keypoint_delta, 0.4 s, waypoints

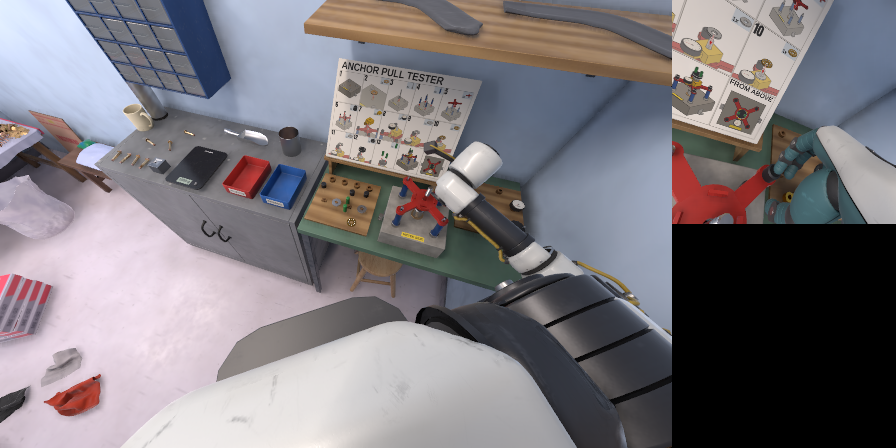R 336 534 453, 1 100 5, 62 -4 79, 28, tips 15 24 125, 23 66 124, 6 69 125, -10 40 66, -22 39 59. Base. Camera 1538, 0 85 52, 100 0 0

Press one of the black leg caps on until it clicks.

R489488517494498482498502495t500499500i502510503m500501500r500500500l500500500 B500500500
